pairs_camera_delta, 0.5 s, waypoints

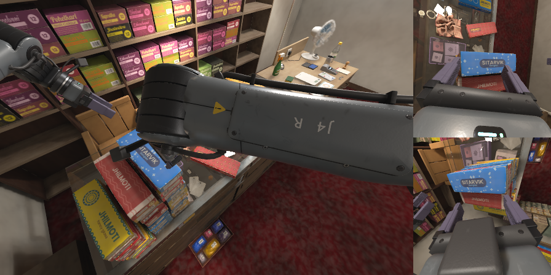R -135 35 441, -34 31 88, 64 76 -2, 94. L -352 -100 562, 59 44 67, 55 38 -74, 94. Base. Camera 887, 0 -64 -77

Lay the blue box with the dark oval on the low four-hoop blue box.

R: position x=+0 y=+58 z=+71 | L: position x=+0 y=+59 z=+72 | base forward=+0 left=+0 turn_left=+0.0
